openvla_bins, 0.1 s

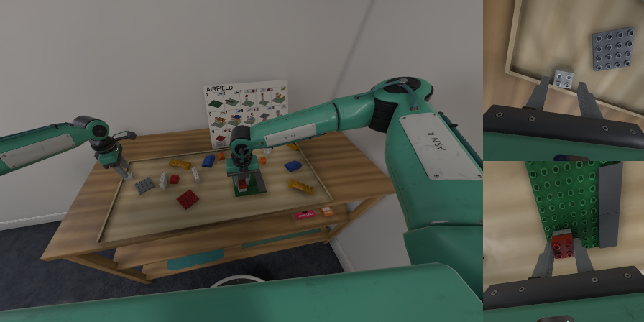R 2 84 632, 0 70 72, 99 -12 12, 30. L -488 39 673, 0 69 72, 38 67 -64, 45. Base. Camera 571, 0 -69 -73

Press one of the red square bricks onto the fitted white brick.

128 129 128 128 128 128 46 128 128 128 128 128 128 105 128 128 128
